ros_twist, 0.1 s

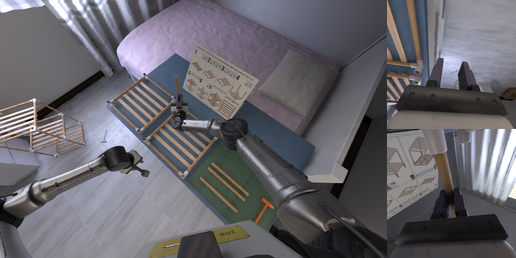R 685 -7 122, 99 -11 1, 11 99 -1, 15. L 339 260 118, 1 0 -100, -63 78 -1, 34. Base. Camera 216 -10 785, 36 -6 -93, -17 -98 0

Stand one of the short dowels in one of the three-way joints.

right_twist: {linear: {x: 0.005, y: 0.001, z: -0.007}, angular: {x: 0.00, y: 0.00, z: 0.00}}
right_gripper: {position: 0.000}
left_twist: {linear: {x: 0.000, y: 0.000, z: 0.000}, angular: {x: 0.00, y: 0.00, z: 0.00}}
left_gripper: {position: 0.034}
cmd_vel: {linear: {x: 0.000, y: 0.000}, angular: {z: 0.00}}
